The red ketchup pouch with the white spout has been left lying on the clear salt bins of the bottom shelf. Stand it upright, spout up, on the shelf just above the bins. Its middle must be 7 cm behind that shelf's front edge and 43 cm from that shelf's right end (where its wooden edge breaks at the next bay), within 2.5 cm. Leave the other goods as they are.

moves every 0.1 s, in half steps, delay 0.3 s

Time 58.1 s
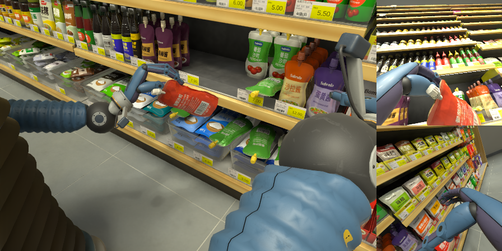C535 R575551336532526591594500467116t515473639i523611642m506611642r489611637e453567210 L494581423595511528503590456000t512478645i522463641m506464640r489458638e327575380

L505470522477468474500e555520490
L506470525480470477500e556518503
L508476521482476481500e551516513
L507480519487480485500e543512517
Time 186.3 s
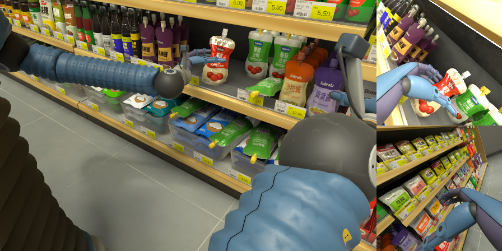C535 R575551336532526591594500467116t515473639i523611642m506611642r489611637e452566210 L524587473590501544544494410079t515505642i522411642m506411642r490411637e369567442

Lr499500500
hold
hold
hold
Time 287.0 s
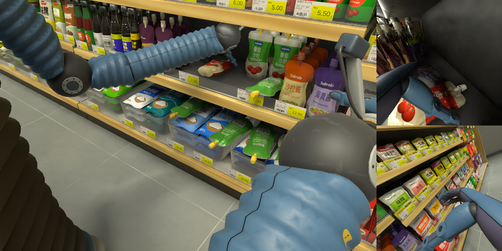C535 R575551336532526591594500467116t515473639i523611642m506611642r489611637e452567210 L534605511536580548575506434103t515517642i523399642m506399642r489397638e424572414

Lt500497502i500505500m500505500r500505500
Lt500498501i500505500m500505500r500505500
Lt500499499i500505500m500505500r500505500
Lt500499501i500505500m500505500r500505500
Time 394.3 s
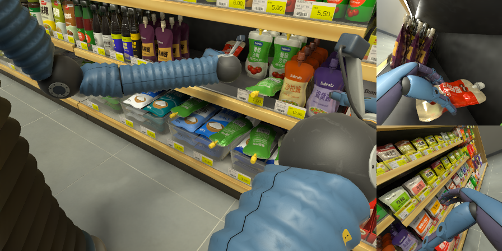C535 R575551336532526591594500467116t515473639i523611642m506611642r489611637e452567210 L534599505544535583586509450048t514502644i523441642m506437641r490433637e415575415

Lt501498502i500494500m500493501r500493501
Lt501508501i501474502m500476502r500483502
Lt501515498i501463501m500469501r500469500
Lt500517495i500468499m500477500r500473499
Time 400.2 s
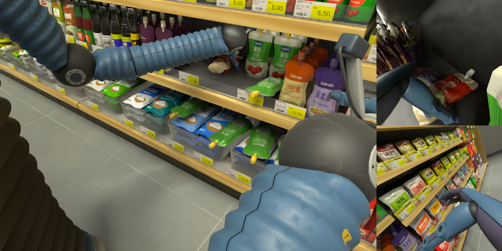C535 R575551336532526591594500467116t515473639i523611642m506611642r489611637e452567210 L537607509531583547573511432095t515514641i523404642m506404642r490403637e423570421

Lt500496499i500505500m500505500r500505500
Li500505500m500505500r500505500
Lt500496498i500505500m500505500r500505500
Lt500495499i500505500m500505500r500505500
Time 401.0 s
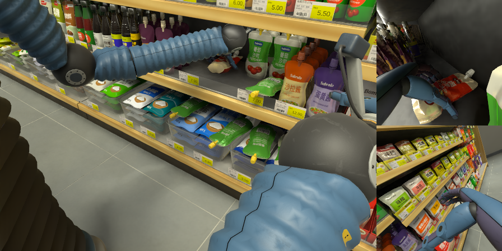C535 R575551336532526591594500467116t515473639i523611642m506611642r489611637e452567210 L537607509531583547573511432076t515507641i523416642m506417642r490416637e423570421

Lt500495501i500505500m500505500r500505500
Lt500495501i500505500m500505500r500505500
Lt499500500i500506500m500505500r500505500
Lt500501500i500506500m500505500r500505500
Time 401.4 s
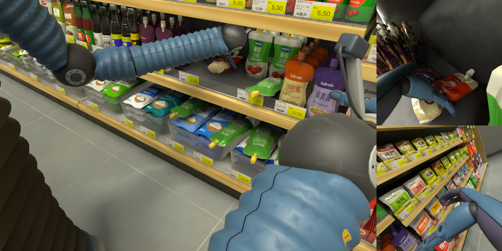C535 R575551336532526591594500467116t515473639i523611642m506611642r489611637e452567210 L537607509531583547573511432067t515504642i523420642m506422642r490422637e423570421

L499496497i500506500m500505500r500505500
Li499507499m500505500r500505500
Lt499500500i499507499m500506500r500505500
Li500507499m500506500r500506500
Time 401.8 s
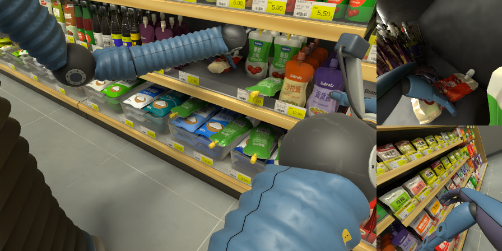C535 R575551336532526591594500467116t515473639i523611642m506611642r489611637e452567210 L537607509531583547573511432064t515505642i524425643m506427642r490427638e423570421

Lt500501500m500506500r500506500
Li500506500m500506500r500506500
Li499506499m500506499r500506499
Lt500499500i499507499m500507499r500506499
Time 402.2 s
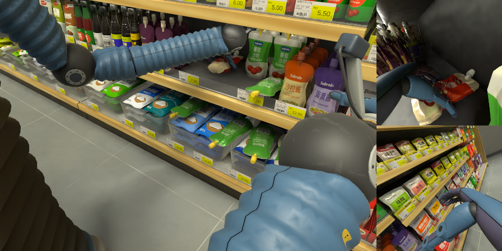C535 R575551336532526591594500467116t515473639i523611642m506611642r489611637e452567210 L537607509531583547573511432062t515507641i524429643m506432643r490432638e423570421

Lt500499500i499507499r500506499
Lt500499500m500506499r500506500
Li500506500m500506500r500506500
Li500507500r500506499
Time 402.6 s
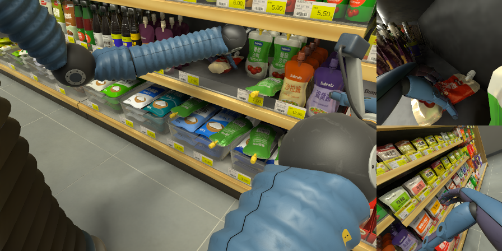C535 R575551336532526591594500467116t515473639i523611642m506611642r489611637e452567210 L537607509531583547573511432060t515509641i523433643m506437642r490437638e423570421

Li500507499m500501500r500507499
Lt500498501i500509499r500507499
Lt500494502i499506498m500503499r500502499
Lt500489503i498507497m500505498r500503498
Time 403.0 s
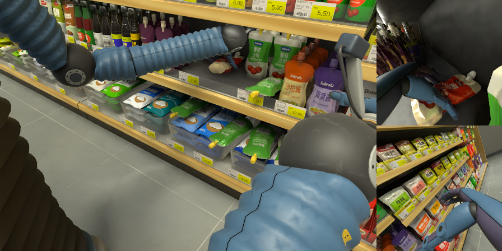C535 R575551336532526591594500467116t515473639i523611642m506611642r489611637e452567210 L537607509531583547573511432057t515511640i524437644m506440643r489441638e423570421

Lt500484504i498509496m500506498r500504498
Lr500503499
Lt500488503
hold
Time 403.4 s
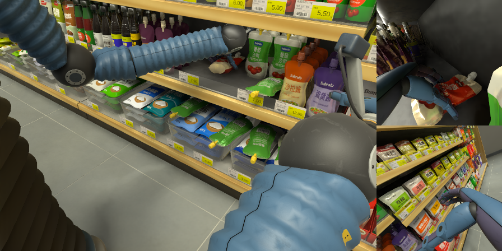C535 R575551336532526591594500467116t515473639i523611642m506611642r489611637e452567210 L537607509531583547573511432052t515507642i523439643m506441642r489442638e423570421

Lt500490502
hold
hold
hold
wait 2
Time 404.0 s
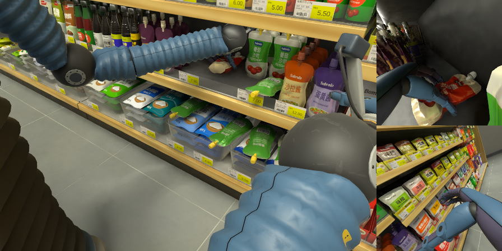C535 R575551336532526591594500467116t515473639i523611642m506611642r489611637e452567210 L537606509531583547573511432046t515503643i523441642m507443642r489442638e423570421

hold
hold
hold
hold
hold
hold
hold
hold
hold
L500496500
hold
hold
L498496499
hold
hold
hold
hold
hold
L500494500
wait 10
L499498497
hold
hold
hold
hold
hold
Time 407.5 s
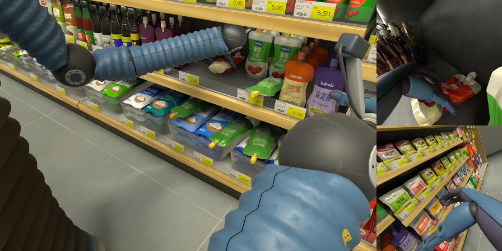C535 R575551336532526591594500467116t515473639i523611642m506611642r489611637e452567210 L537606509531583547573511432046t515503643i523441642m507443642r489442638e423570421

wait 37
L497494497503500497500
L495490496508502493500
L493486492509502489500
L491482491513502486500
L493480490514502484500
L492482490514502484500
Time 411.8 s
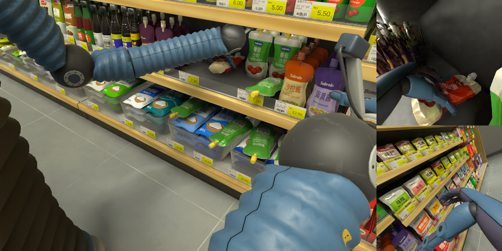C535 R575551336532526591594500467116t515473639i523611642m506611642r489611637e452567210 L536606508534580549573511432046t515503643i523442642m507443642r489442638e420571420

L493480492514502484500
L492482494513502486500
L492482494514502484500
L493484497514502484500
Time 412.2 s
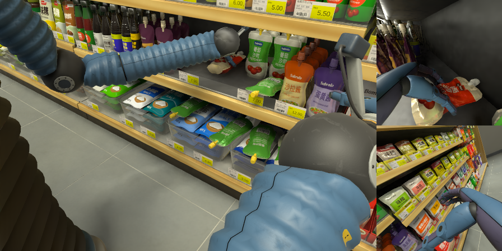C535 R575551336532526591594500467116t515473639i523611642m506611642r489611637e452567210 L535603507543571556573509432044t515502643i523443642m506443642r489442638e414574419

L492486498514500484500
L495484502514500484500
L492486503512500483500
L493486506512502483500e482500510
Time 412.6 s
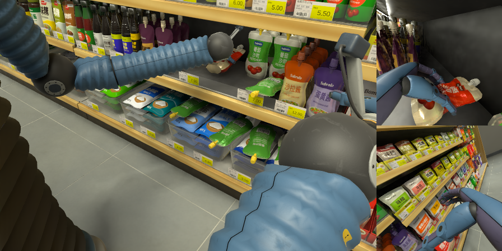C535 R575551336532526591594500467116t515473639i523611642m506611642r489611637e452567210 L534600507551560562573508432044t514502643i523443642m506443642r489442638e408575418

L495488506512500483500
L494488508514500484500
L494490508511500485500
L496488509511500485500
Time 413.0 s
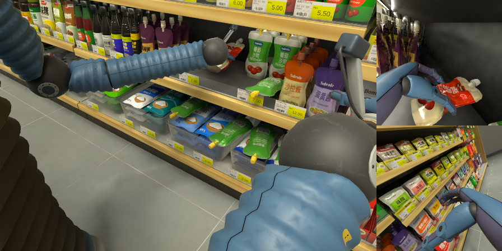C535 R575551336532526591594500467116t515473639i523611642m506611642r489611637e452566210 L534597508557548566573506432044t514502643i523443642m506443642r489442638e404576419

L498488510511500485500
L499492513509502484500
L501492516508500486500
L501492516507500490500
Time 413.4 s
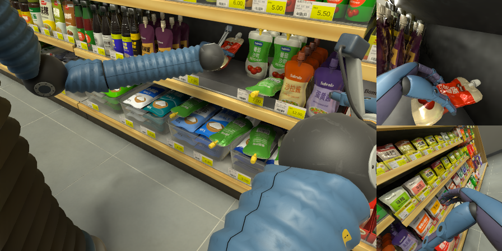C535 R575551336532526591594500467116t515473639i523611642m506611642r489611637e452567210 L533595510562536570574504433044t514502643i523443641m506443642r489442638e402576420

L504492515504500491500
L504494515503500493500
L504494515502500495500
L504494515502500496500
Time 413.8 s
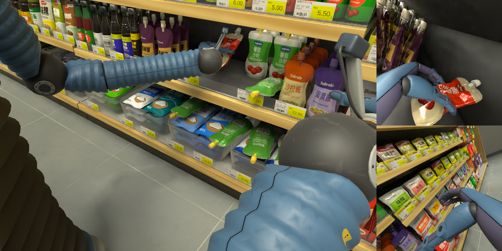C535 R575551336532526591594500467116t515473639i523611642m506611642r489611637e452567210 L534594514565526572574501433044t514502643i523443641m506443642r489442638e403575421

L504494515
L505496513501500498500
L506496511502500496500
L506494511
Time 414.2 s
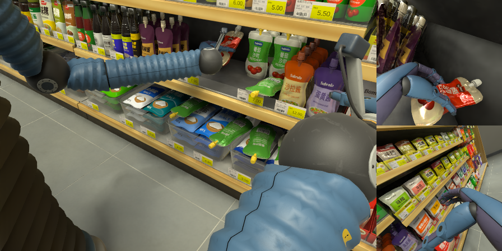C535 R575551336532526591594500467116t515473639i523611642m506611642r489611637e452567210 L535594517566523572574499433044t514502643i523443641m506443642r489442638e404574423

L506494511
L507496510
L506496507
L506496507e513494510
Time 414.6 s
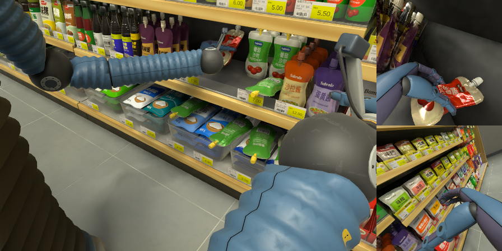C535 R575551336532526591594500467116t515473639i523611642m506611642r489611637e452567210 L536594520566521572574499433044t514502643i523444641m506443642r489442638e406573424

L505496509
L505496509
L506496507499500497500
L506496507
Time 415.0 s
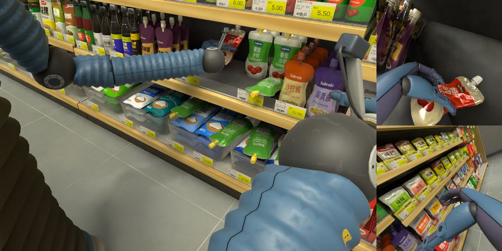C535 R575551336532526591594500467116t515473639i523611642m506611642r489611637e452567210 L538595522566521572574499433044t514502643i523444641m506443642r489442638e408572426

hold
hold
hold
hold
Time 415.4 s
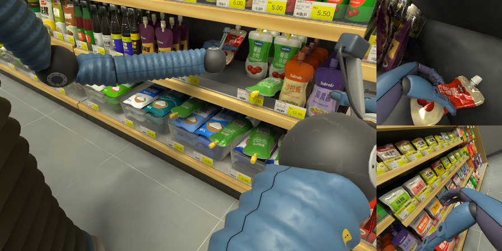C535 R575551336532526591594500467116t515473639i523611642m506611642r489611637e452567210 L539595524566521572574498433044t514502643i523444641m506443642r489442638e409572426

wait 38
L495490496
L493488490
L491486487
L490484484503498499500
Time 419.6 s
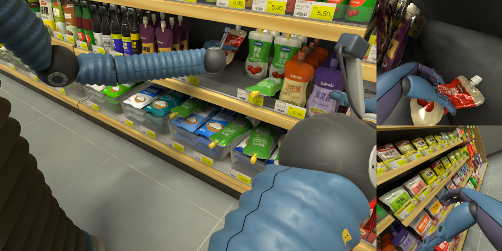C535 R575551336532526591594500467116t515473639i523611642m506611642r489611637e452567210 L539595524566521572574498433043t514502643i522444641m506443642r489442638e409572426

L490482484
L491482487
L493478490501500498500
L494476493
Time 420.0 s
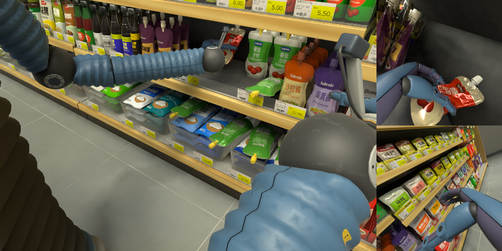C535 R575551336532526591594500467116t515473639i523611642m506611642r489611637e452567210 L537593521566520573575499433043t514502643i522444641m506443642r489442638e407573425

L499472497503500497500
L502472501
L505480504
L507486510501500498500
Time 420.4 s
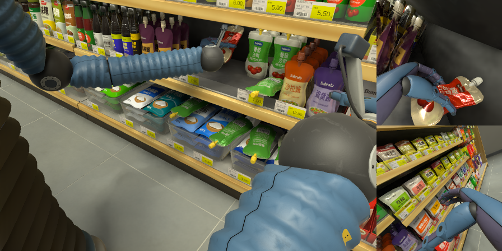C535 R575551336532526591594500467116t515473639i523611642m506611642r489611637e452567210 L536590519566519573574498433043t514502643i522444641m506443642r489442638e405574424

L507494510
L507502510501500498500
L506506507e513492510
L506506507
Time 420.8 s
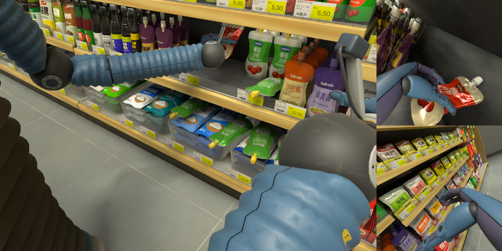C535 R575551336532526591594500467116t515473639i523611642m506611642r489611637e452567210 L537587521566517573574499433043t514502643i522444641m506443642r489442638e407573425

L505506509
L506506507
L504506506r501504498
L504506506
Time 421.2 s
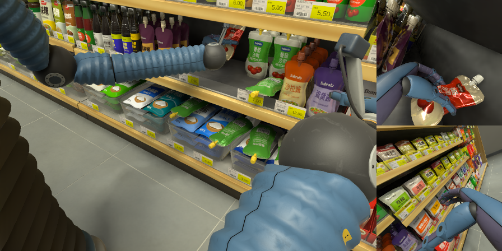C535 R575551336532526591594500467116t515473639i523611642m506611642r489611637e452567210 L538590523566516573574498433043t514502643i522444641m506443642r489442638e408572427

L504506506
L504504506r500503499
hold
hold
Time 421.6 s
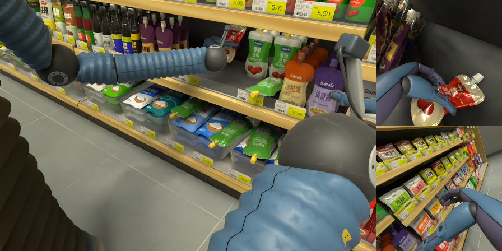C535 R575551336532526591594500467116t515473639i523611642m506611642r489611637e452567210 L540592524566516573574498433043t514502643i522444641m507443642r490442638e410571427

hold
hold
hold
hold
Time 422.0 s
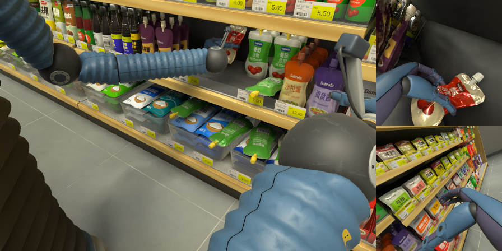C535 R575551336532526591594500467116t515473639i523611642m506611642r489611637e452567210 L540593525566516573574499433043t514502643i522445641m507443642r489442639e411571427

hold
Lr500504498
hold
hold
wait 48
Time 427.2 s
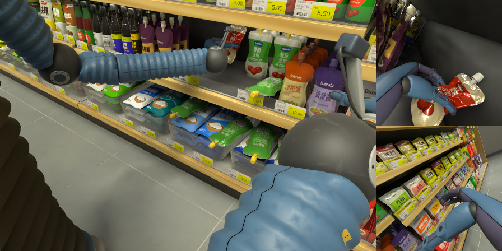C535 R575551336532526591594500467116t515473639i523611642m506611642r489611637e452567210 L540593525566516573574499433043t514502643i522445640m507443642r489442638e411571427

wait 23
L496490489499500502500
L492486479497500501500
L488482468497500501500
L485480460497500503500
L484480453
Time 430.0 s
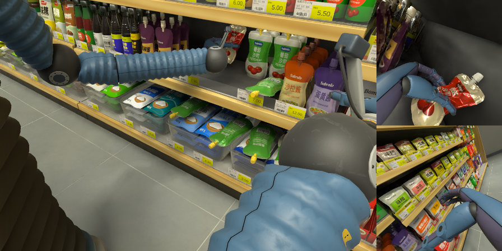C535 R575551336532526591594500467116t515473639i523611642m506611642r489611637e452567210 L539592522566517573574498433043t514502643i522445640m507443642r489442638e410572426

L484482449e476514480
L483486446500500500500e476514480
L482486443r501503499e479514475
L481488441e478514470
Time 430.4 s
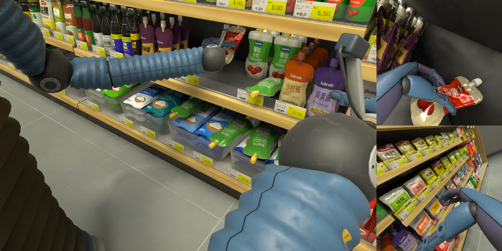C535 R575551336532526591594500467116t515473639i523611642m506611642r489611637e452567210 L536590514566520573574498433043t514502643i522445641m506443642r489443638e404575421

L484488440e478512470
L480492443500500500500e478512472
L481494445e479512473
L479496449
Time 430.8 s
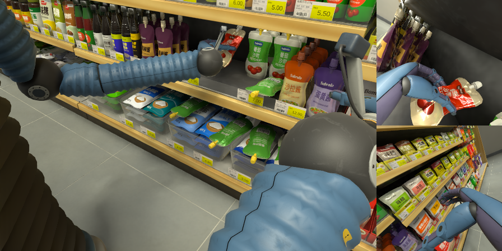C535 R575551336532526591594500467116t515473639i523611642m506611642r489611637e452567210 L532588502566520573574499433043t514502643i522445641m506443642r489442638e399578416

L477496454
L477496459500500500500
L477500463
L481500469
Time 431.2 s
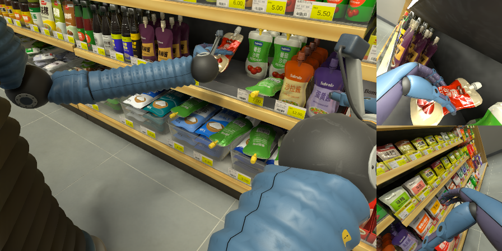C535 R575551336532526591594500467116t515473639i523611642m506611642r489611637e452567210 L528588491566520573574499433043t514502643i522445641m506443642r489442638e393581410

L484504477
L488506483
L491504487
hold
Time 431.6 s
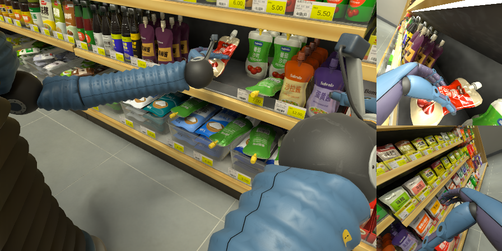C535 R575551336532526591594500467116t515473639i523611642m506611642r489611637e452567210 L524590484566520572574499433043t514502643i522445641m506443642r489442638e389582406

L497498497
hold
hold
hold
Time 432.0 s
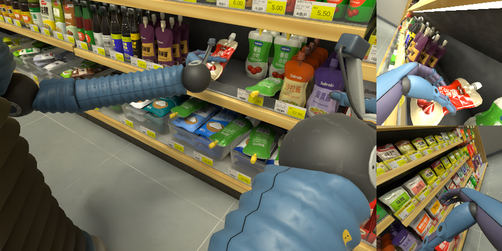C535 R575551336532526591594500467116t515473639i523611642m506611642r489611637e452567210 L523591483566520573574499433043t514502643i522445641m506443642r489442638e387582405

hold
hold
hold
hold
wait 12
